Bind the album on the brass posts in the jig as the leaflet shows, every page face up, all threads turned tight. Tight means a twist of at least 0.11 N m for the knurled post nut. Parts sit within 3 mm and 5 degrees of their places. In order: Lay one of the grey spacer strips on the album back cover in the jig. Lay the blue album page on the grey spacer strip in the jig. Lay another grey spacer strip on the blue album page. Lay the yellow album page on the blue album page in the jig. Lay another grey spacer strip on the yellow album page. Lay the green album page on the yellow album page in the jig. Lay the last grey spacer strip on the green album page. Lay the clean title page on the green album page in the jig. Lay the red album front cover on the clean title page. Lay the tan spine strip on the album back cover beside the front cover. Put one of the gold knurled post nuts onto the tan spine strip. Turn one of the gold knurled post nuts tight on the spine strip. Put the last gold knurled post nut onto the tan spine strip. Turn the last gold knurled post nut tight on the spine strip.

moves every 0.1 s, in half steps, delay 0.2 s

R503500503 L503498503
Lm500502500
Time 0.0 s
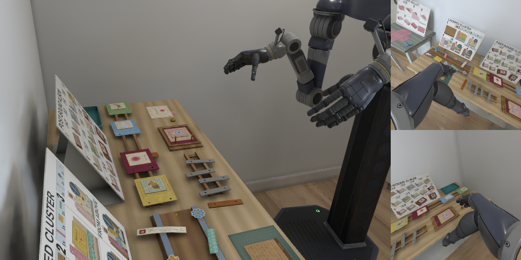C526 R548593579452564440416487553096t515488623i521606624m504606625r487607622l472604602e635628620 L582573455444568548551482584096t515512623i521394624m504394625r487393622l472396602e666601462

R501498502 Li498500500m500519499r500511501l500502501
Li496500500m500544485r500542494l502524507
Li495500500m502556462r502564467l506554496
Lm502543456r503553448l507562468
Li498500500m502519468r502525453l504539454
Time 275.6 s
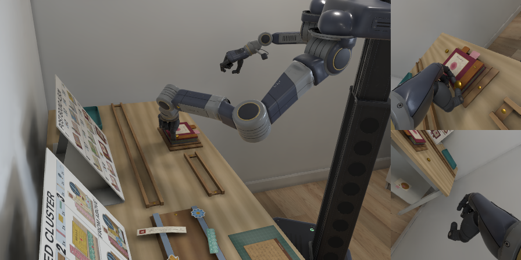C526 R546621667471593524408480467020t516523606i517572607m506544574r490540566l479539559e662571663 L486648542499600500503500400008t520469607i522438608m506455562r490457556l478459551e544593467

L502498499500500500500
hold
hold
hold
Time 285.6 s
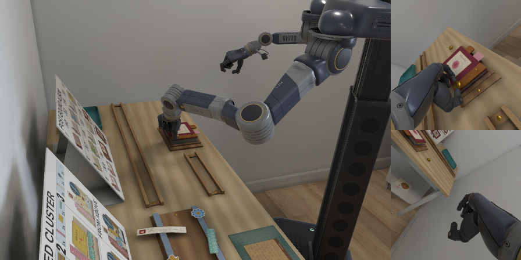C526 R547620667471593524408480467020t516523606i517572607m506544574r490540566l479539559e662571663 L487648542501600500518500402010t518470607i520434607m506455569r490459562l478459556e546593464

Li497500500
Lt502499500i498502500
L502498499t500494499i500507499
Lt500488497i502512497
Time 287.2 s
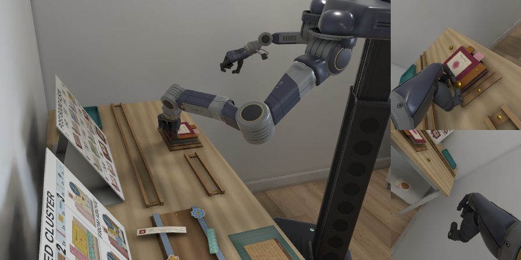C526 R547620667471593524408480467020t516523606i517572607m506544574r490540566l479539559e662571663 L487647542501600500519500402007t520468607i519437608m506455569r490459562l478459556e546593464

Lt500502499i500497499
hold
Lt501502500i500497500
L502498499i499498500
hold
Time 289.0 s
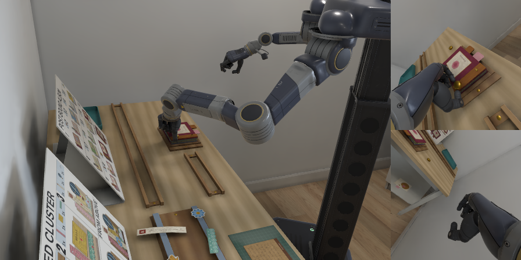C526 R547620667471593524408480467020t516523606i517572607m506544574r490540566l479539559e662571663 L487647542501600500518499402015t517474606i517432608m506457574r490460566l479461560e546593464

L508500503500454500500
L504500499500428500500e536534490
L504498499501418502500
L504496499501416502500t500498500i500502500
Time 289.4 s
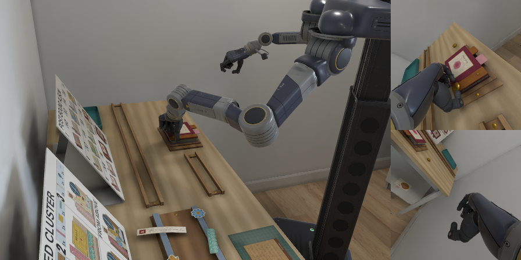C526 R547620667471593524408480467020t516523606i517572607m506544574r490540566l479539559e662571663 L488648542500600499537499407015t517474606i517432608m506457574r490460566l479461560e549594462

L502496499500434500500t500490500i501510500
L500498500500456500500t500496499i500503499m500500499l500500499
L500500497500478500500t501492496i501507496m500500497r500500497l500500498
Lt502486493i502510493l500500497
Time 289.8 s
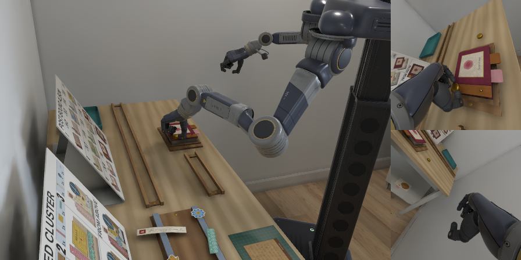C526 R547620667471593524408480467020t516523606i517572607m506544574r490540566l479539559e662571663 L489647542500600500584500445010t517471607i518437608m506457574r490460566l479461560e557604464

Lt502484492i502512493m500500497r500500497
L501498502500500500500t502483492i502514493m500500497r500500497l501499497
Lt503482491i503515493m500500497r500500497
Lm500500497l501499498
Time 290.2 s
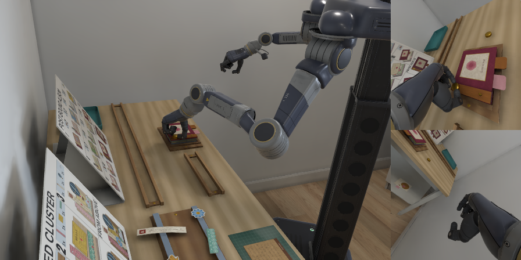C526 R547620667471593524408480467020t516523606i517572607m506544574r490540566l479539559e662571663 L489647542500600500587500451008t517470606i518437606m506457571r490460563l479461557e557605465

Lm500500497r500500497l500500498
Lm500500497l500500498
hold
L503502503500504500500m500500497r500499498l500499498
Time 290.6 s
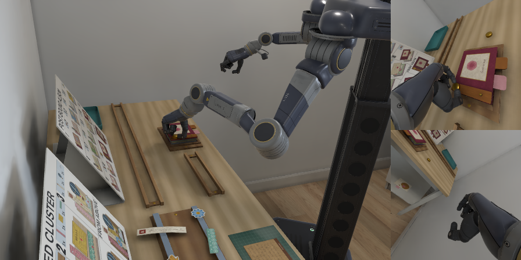C526 R547620667471593524408480467020t516523606i517572607m506544574r490540566l479539559e662571663 L488647542500600500587500451008t518470607i519438607m506456567r490460560l479460554e557605465

L503502503500520500500
L503502503499542498500
L501502504499554498500t501482490m500499499r499499499l500499499
L501502504500558500500
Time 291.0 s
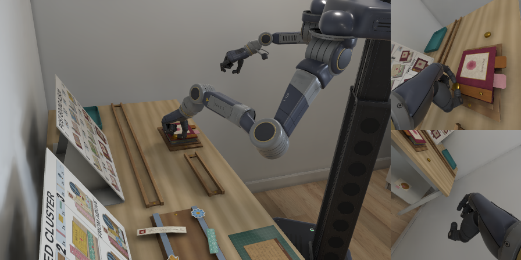C526 R547620667471593524408480467020t516523606i517572607m506544574r490540566l479539559e662571663 L488647542500600500582500443008t519470607i519438607m506456564r491459557l479459552e556603463

L501504504500558500500
L501504504500556500500t497481490m500499499r500499499
L500502503501538502500e481482503
L500502503501518502500
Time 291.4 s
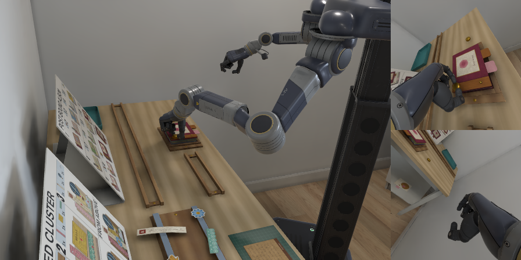C526 R547620667471593524408480467020t516523606i517572607m506544574r490540566l479539559e662571663 L488647542500600499552499415008t522470607i519438607m506456563r490458557l478458551e551597461

L498502501
hold
hold
hold
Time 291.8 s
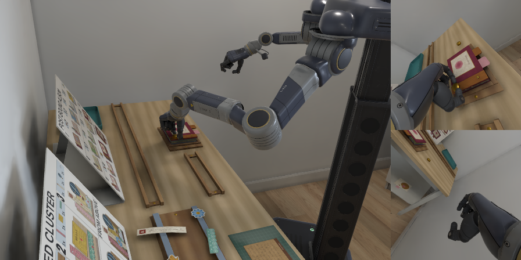C526 R547620667471593524408480467020t516523606i517572607m506544574r490540566l479539559e662571663 L489647542500600500541500409008t522470607i519438607m506455562r490457556l478458551e550595461

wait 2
Lt500493497i501506497m500500501r500500501l500500501
Lt501501500i500497500m500500502r500501502
Lt501503500i500495500m500500503l500501502
Li499495500r500501502l501501502
Li498497500m500500502r500500502l501501502
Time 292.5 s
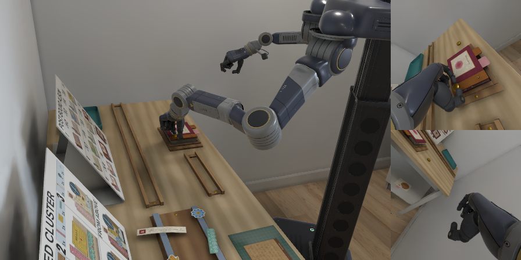C526 R547620667471593524408480467020t516523606i517572607m506544574r490540566l479539559e662571664 L488647542499600500541500409009t523470607i520438607m506455564r490458557l478458552e550595461

Lt501500500m500501502r500500502
Li499501500r500500502l500500501
Lt500496499i500504499m500500502l500500501
Lt499491498i501510498l500500501
Lt498487496i502513496r500500501
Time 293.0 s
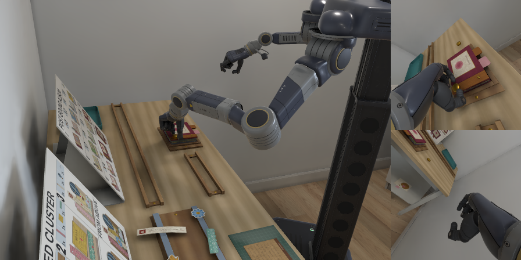C526 R547620667471593524408480467020t516523606i517572607m506544574r490540566l479539559e662571663 L488647543499600500541500409013t524473607i518434607m506456567r490459560l478459554e550596461

Lt496488496i502511496
Lm500500501
Lt496488495i503510495l501500501
Lt495488495
